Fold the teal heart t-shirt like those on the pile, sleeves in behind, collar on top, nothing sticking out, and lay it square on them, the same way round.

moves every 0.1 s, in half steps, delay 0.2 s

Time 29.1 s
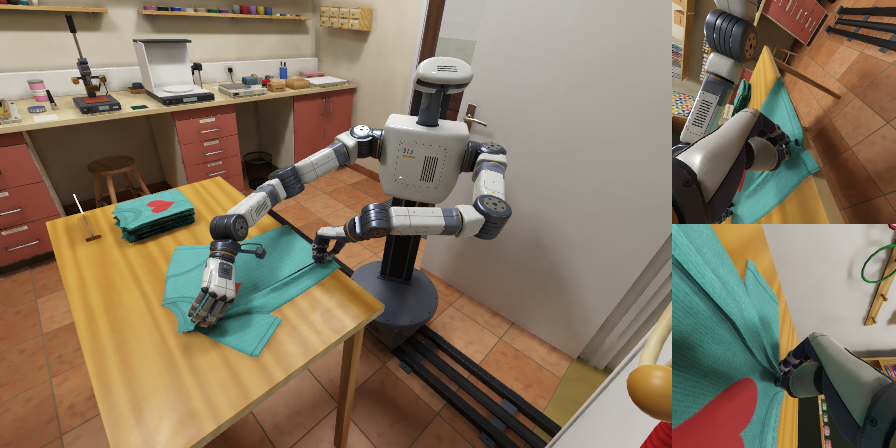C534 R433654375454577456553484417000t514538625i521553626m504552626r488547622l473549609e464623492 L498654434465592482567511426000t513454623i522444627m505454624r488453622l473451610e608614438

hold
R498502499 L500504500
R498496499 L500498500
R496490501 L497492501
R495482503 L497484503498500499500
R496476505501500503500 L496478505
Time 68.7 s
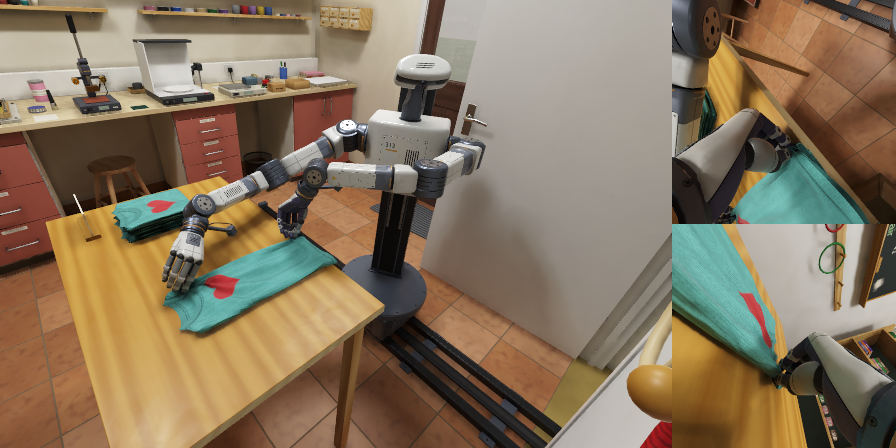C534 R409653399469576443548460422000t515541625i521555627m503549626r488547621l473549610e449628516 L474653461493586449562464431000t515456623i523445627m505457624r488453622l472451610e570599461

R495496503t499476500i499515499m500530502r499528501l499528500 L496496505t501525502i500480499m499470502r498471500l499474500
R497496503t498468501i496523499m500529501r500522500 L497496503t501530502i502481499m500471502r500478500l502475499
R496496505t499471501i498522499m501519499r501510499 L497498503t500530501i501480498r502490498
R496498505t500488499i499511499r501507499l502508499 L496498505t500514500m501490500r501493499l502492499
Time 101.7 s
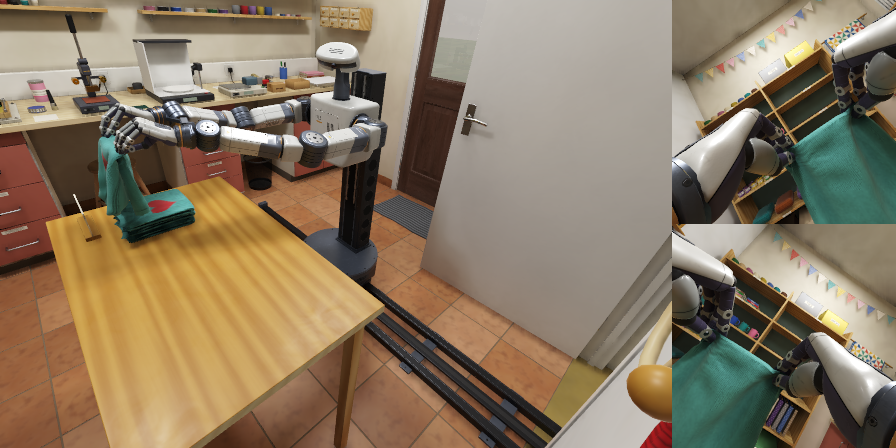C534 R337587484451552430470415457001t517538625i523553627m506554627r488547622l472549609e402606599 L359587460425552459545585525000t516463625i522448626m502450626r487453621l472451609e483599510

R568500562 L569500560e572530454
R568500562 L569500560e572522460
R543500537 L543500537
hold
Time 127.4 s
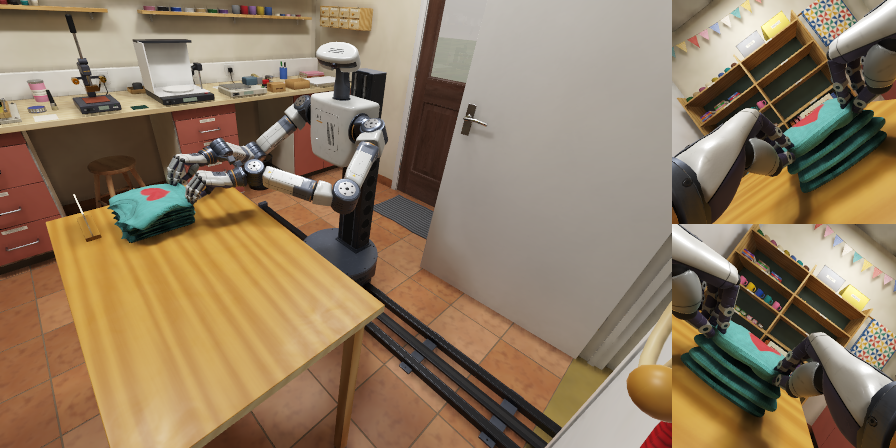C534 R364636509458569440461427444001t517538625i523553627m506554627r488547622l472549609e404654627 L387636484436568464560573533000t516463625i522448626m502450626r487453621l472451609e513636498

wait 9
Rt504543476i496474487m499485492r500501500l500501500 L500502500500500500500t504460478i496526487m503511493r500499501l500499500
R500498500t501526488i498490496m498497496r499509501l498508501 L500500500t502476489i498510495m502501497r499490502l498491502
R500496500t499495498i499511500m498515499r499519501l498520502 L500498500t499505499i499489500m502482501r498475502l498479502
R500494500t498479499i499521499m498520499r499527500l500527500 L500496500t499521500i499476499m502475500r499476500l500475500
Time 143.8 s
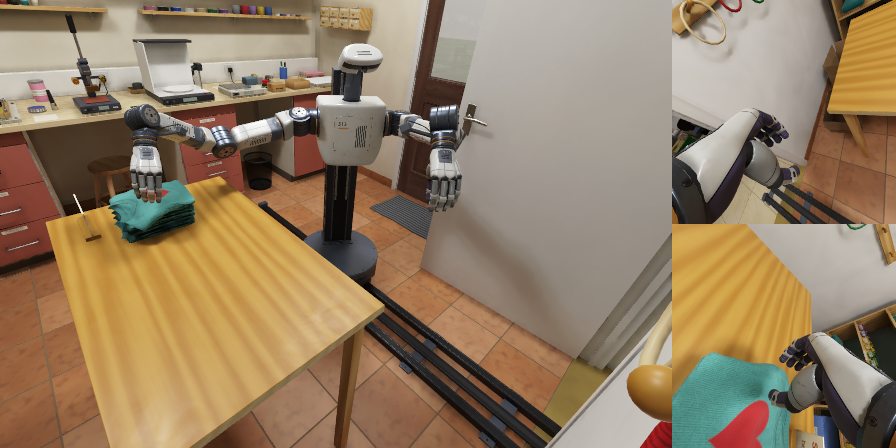C534 R369624465486599492547500412046t515517624i521577625m504577625r487578622l472579609e394613552 L570605440499600491506509599046t515484624i521423625m504422625r487422621l472420609e604593535

R459500535500508500500 B500500519
R464500535500506500500 B500500517
R467500531501506498500 B500500515
R471500526501506498500 B500500513
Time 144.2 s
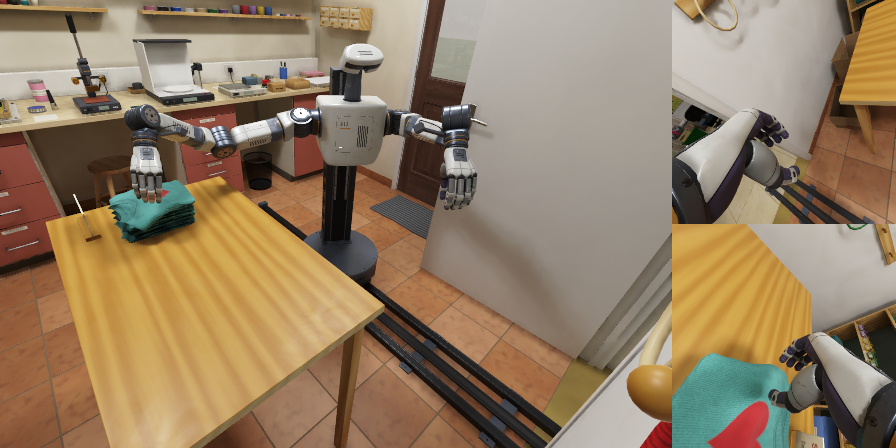C534 R370624465486599492547500412046t515517624i521577625m504577625r487578622l472579609e393613552 L579605443500600491501509600046t515484624i521423625m504422625r487422621l472420609e609593541

R474500523500506500500 B500500511
R479502521 B500500509
R482500515500502500500 B500500508
R486500510500502500500 B500500506
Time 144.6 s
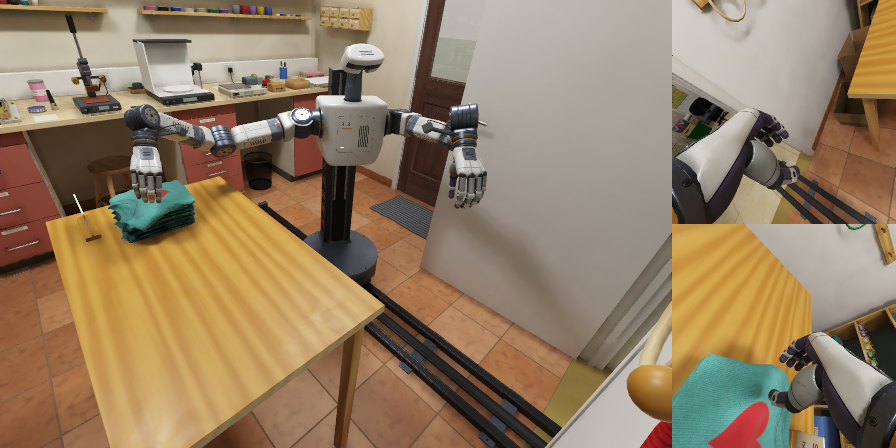C534 R370624465486599492547500412046t515517624i521577625m504577625r487578622l472579609e393613553 L587605446500600491497509600046t515484624i521423625m504422625r487422621l472420609e612593545

R491500508 B500500504
hold
hold
hold
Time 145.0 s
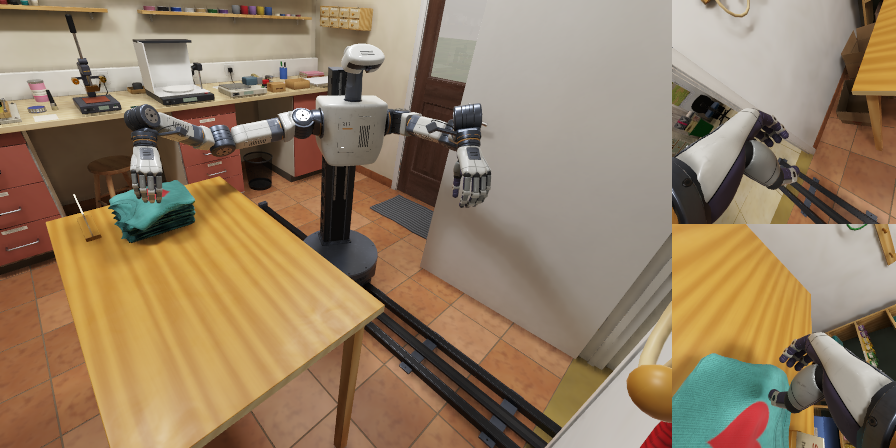C534 R370624465486599492548500412046t515517624i521577625m504577625r487578622l472579609e393612553 L590605447500600491495509599046t515484624i521423625m504422625r487422621l472420609e614593546

R497502497
R496504492
R492508487
R488512484
R489514482
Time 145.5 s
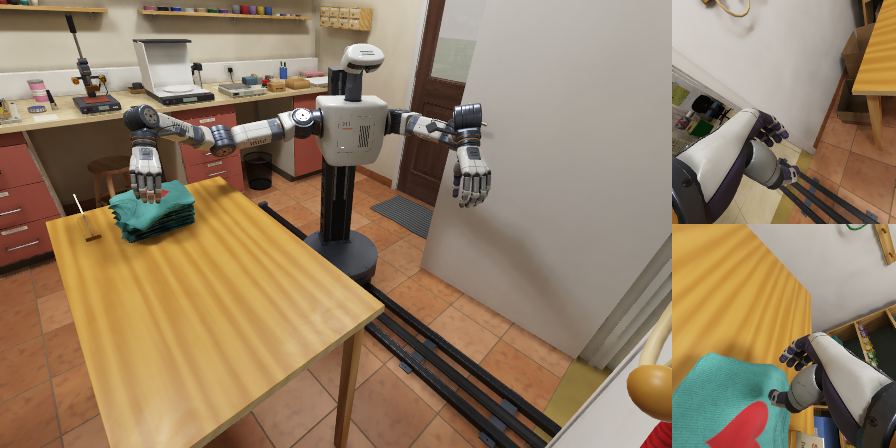C534 R369624464486599492548499412046t515517624i521577625m504577625r487578622l472579609e393612552 L590605447500600491495509599046t515484624i521423625m504422625r487422621l472420609e614593546

R490518480
R489520482
R490524484500502500500
R491526489
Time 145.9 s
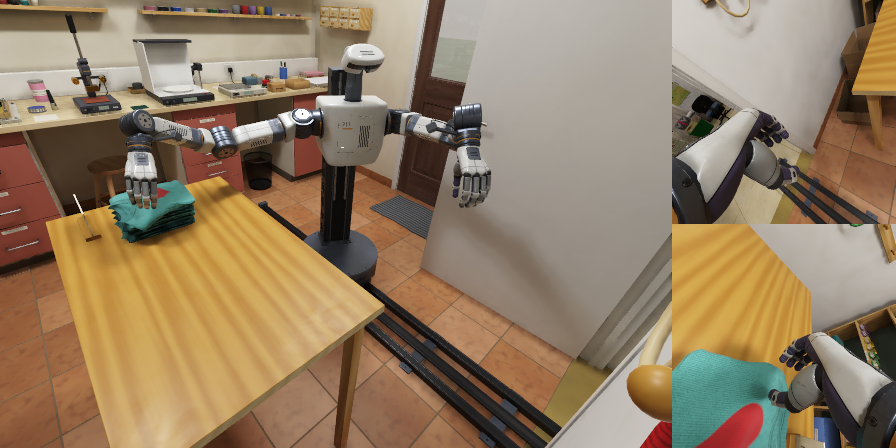C534 R367627460486599492548500412046t515517624i521577625m504577625r487578622l472579609e396612547 L590605447500600491495509599046t515484624i521423625m504422625r487422621l472420609e614593546

R494528492
R497528495
R497528497
R497526497
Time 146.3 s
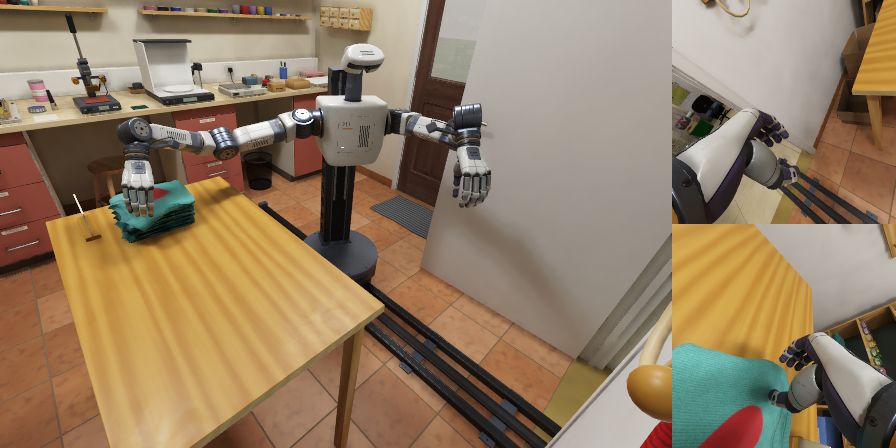C534 R365633458486599492547500412046t515517624i521577625m504577625r487578622l472579609e398612545 L590605447500600491495509599046t515484624i521423625m504422625r487422621l472420609e614593546

R499522497
R500518500
R498516499
hold
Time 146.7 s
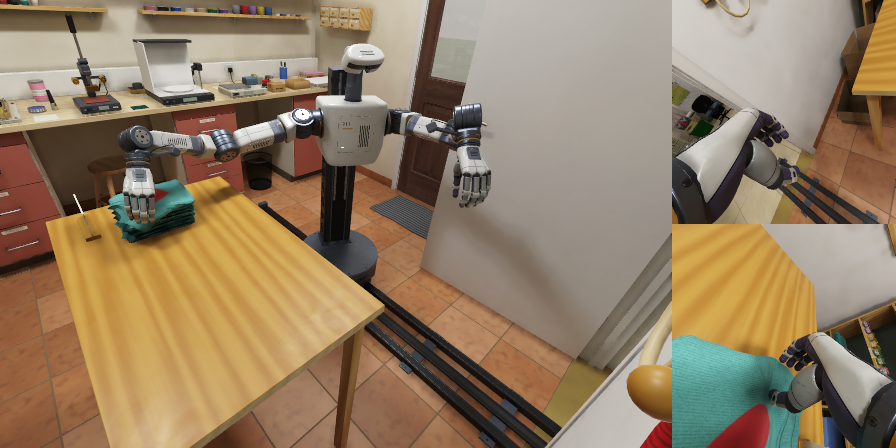C534 R365638457486599492547500412046t515516624i521577625m504577625r487578622l472579609e398614546 L590605447500600491495509599046t515484624i521423625m504422625r487422621l472420609e614593546

R497516497
Rt502499501
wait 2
R497516497504500501500t503498501
R497514495509500505500
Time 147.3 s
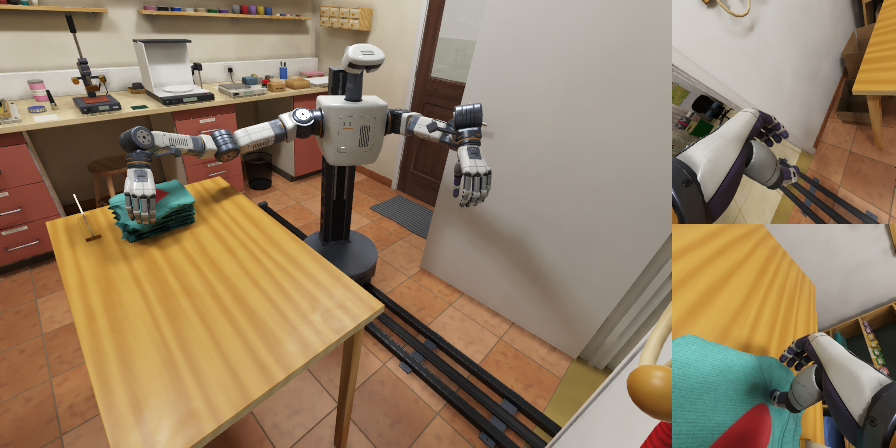C534 R365638457486599492547500412045t514517624i521577625m504577625r487578622l472579609e398615546 L590605447500600491495509599046t515484624i521423625m504422625r487422621l472420609e614593546

R499514496513500506500
R499512496513500506500
R499510496513500506500
R499508497513500506500t503498500
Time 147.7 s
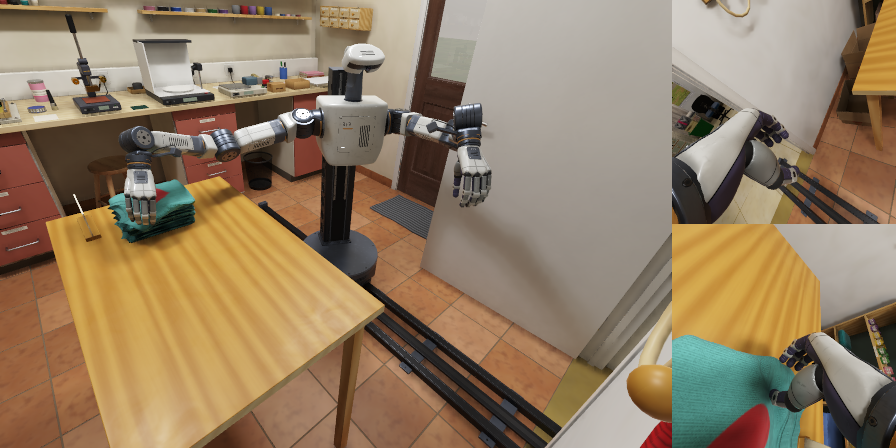C534 R365638457482598498547507412045t514517625i521577625m504577625r487578622l472579609e399613543 L590605447500600491495509599046t515484624i521423625m504422625r487422621l472420609e614593546

R499506497510500507500
R498504499508500507500t503498500
R498504499507500504500
Rt502498500
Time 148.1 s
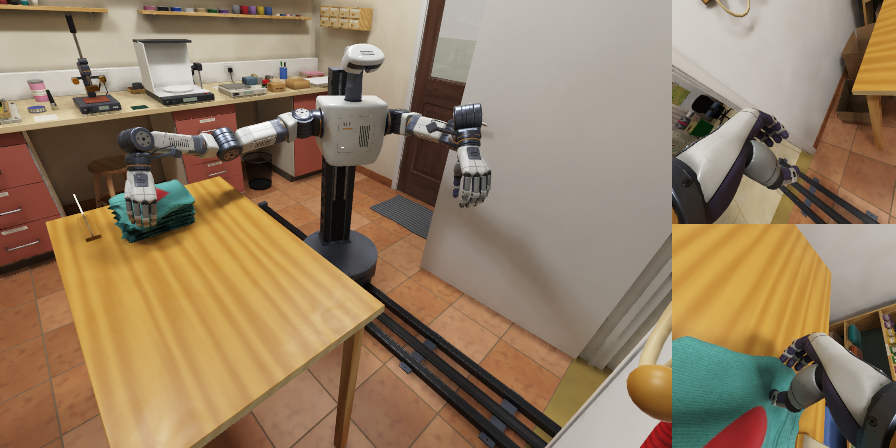C534 R365639457477597507546517413046t515516625i521577625m504577625r487578622l472579609e402610539 L590605447500600491495509599046t515484624i521423625m504422625r487422621l472420609e614593546

hold
Rt501499500
Rt500505500i500494500m500494500r500494500l500494500
R499500504t500507500i500497500m500498500l500495500
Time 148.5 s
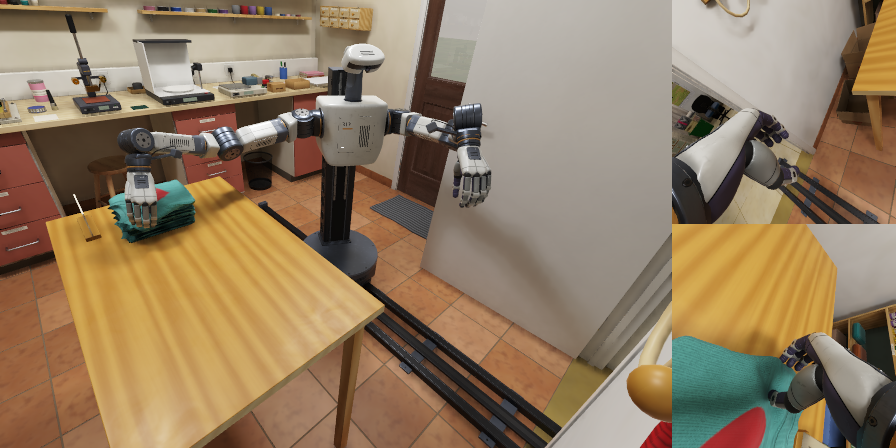C534 R365639457475596510546521414047t516515624i521577625m504577625r487578622l472579609e404609537 L590605447500600491495509599046t515484624i521423625m504422625r487422621l472420609e614593546

R498500508498500499500t501523495i500489498m500494499r500495500l500495500
R496500507497500497500t503538487i499481495m500491497r500496500l500496500
R496500505497500497500t504539484i499479494m500488497r500495500l500495500
R497500503495500496500i500484495m500489497r500494500l500494500
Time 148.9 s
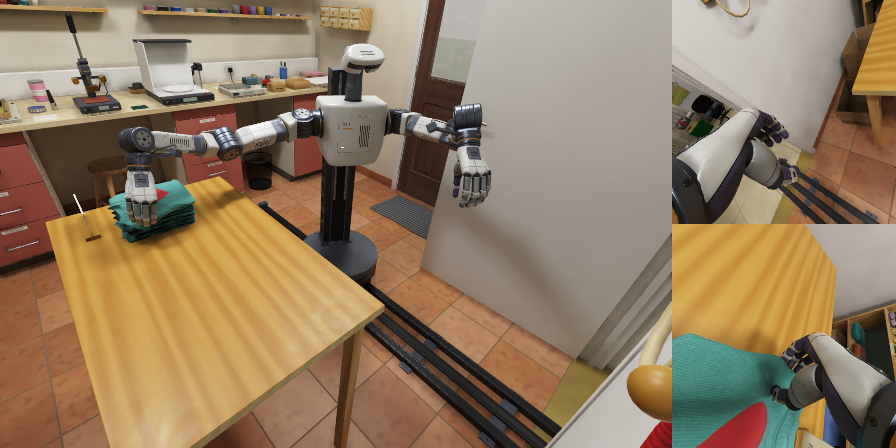C534 R364639458475596509546520413027t515528623i521569624m504572625r487572622l472574609e403610538 L590605447500600491495509599046t515484624i521423625m504422625r487422621l472420609e614593546

R496500505495500496500t503519491i500484495m500492498r500494500l500494500
R494498506496500494500t502515494i500485496m501493499r500495500l500495500
R496498507496500494500t501511497i499486497r500495500l500495500
R496500505t500505499i499489498m500495500r500496500
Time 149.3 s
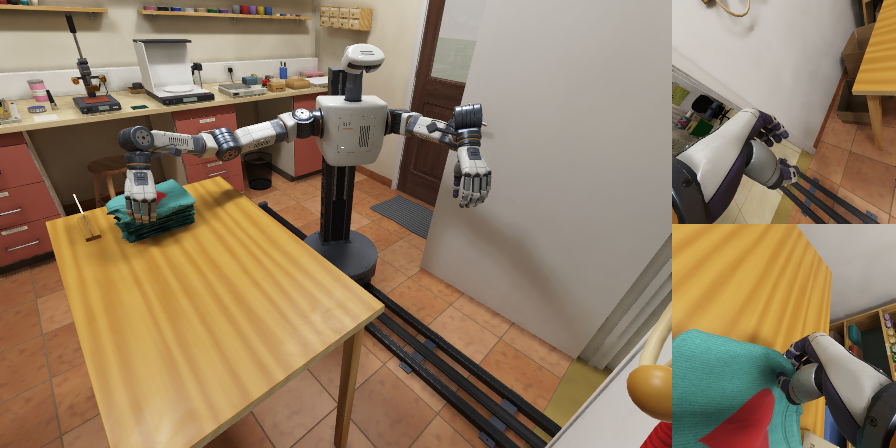C534 R364639459478597506546516413005t516544618i521564624m504564623r487565622l472567609e401611541 L590605447500600491495509599046t515484624i521423625m504422625r487422621l472420609e614593546

Rt500501501i500491498m500496500r500496500l500496500
Rt500498501i500493498m500497500r500496500
Rt499497502i500495499l500498500
Rt499496501i500496499m500498500
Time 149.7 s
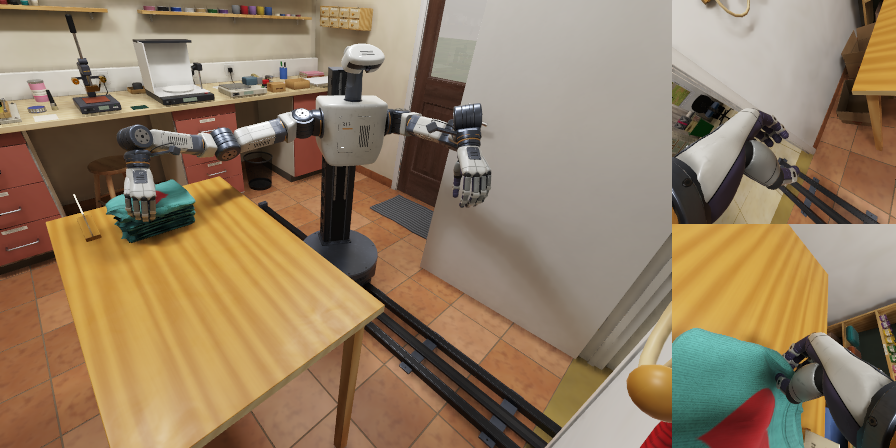C534 R364638460480598504547513412007t516541621i521563625m504563625r487560622l472561609e400612542 L590605447500600491495509599046t515484624i521423625m504422625r487422621l472420609e614593546

Rt499496501i500498500m500499500l500499500
R497502501500500500500t499497501
Rt500497501
Ri500499500
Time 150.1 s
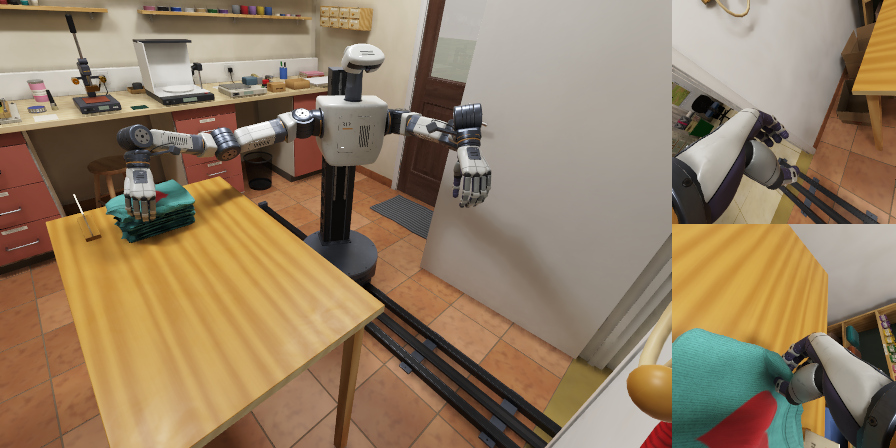C534 R364638460480598504547513412011t516536623i521562625m504562625r487558622l472560609e400611542 L590605447500600491495509599046t515484624i521423625m504422625r487422621l472420609e614593546

Rt500498501r500499500
hold
Rl500499500
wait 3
R497504501499500497500
R497502503497500497500t501508498i500495499m500497500
R496502505497500497500t502521492i499488496m500493498
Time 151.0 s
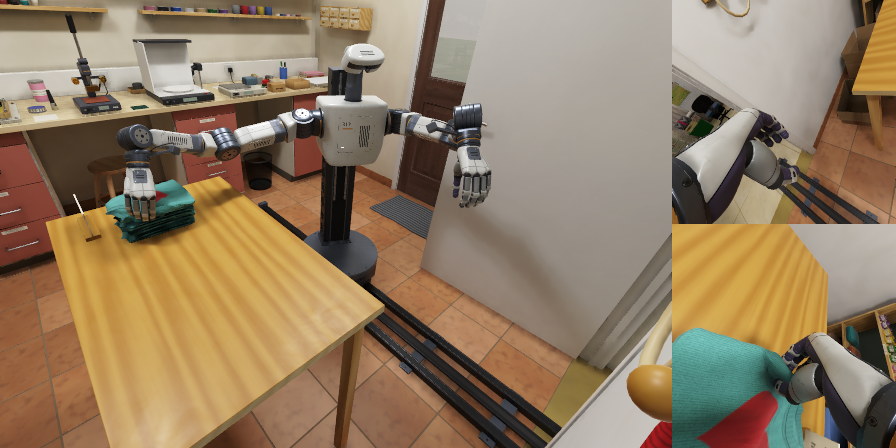C534 R364638460480598504547513412013t515534624i521562625m504562625r487557622l472559609e400611542 L590605447500600491495509599046t515484624i521423625m504422625r487422621l472420609e614593546

R496502505497500497500t504533484i499480492m500489496r500499500
R497502503496500494500t505534482i499479491m501490496r500498500l500499500
R497500503496500494500t505533482m501490496l500498500
R496500505497500497500i499478491r500498499
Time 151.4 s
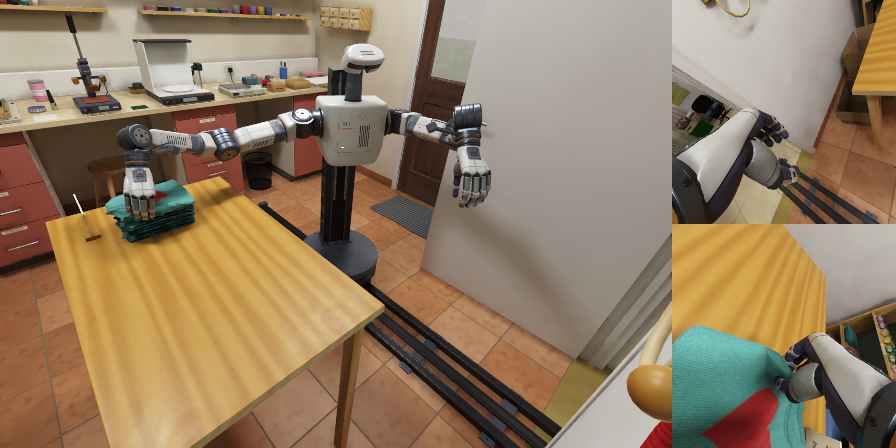C534 R363638461482598502547510412005t515539622i521560625m504559624r487557622l472559609e399612544 L590605447500600491495509599046t515484624i521423625m504422625r487422621l472420609e614593546

R496500505497500497500t505533481m500489495r500497499l500498500
R496498505i498477490m500488495
R497494503t504534481i497477490l500498500
R499490504r500498500
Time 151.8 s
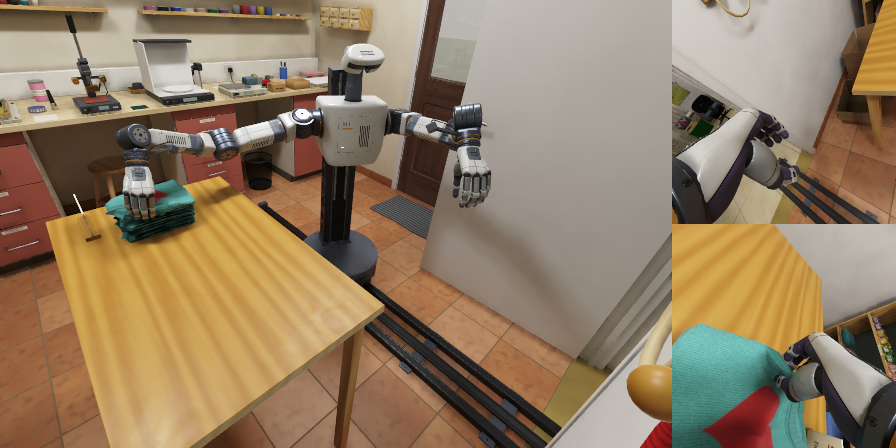C534 R363638461485599499547506412004t516540622i523560625m504559624r487556622l472557609e397613546 L590605447500600491495509599046t515484624i521423625m504422625r487422621l472420609e614593546

R498490506i495477490m501488495r500498500
R495490509i501475490
R493490508
R493492510t504535480m501487495r500498500l500499500
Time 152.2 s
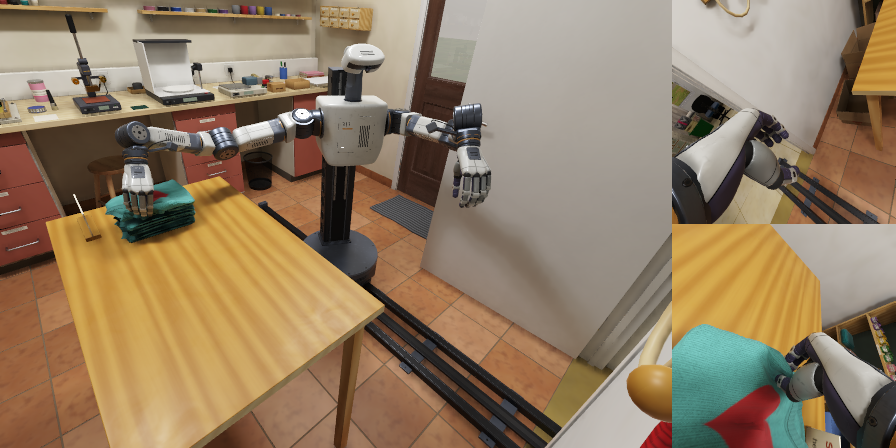C534 R362636462486599498547505412004t515541622i520561626m504559625r487554622l472555609e397612546 L590605447500600491495509599046t515484624i521423625m504422625r487422621l472420609e614593546

R493494510501500503500
R490496512
R490498512501500503500i503475489
R492498512502500501500
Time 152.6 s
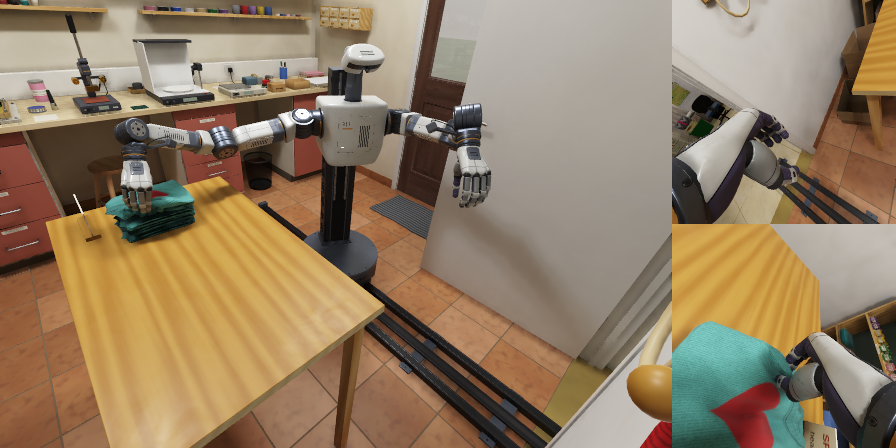C534 R361634464485599499547506412004t515540623i517560626m505558625r487553622l472554609e396612547 L590605447500600491495509599046t515484624i521423625m504422625r487422621l472420609e614593546

R493498510504500501500
R493498508
R494500506r501499499
hold
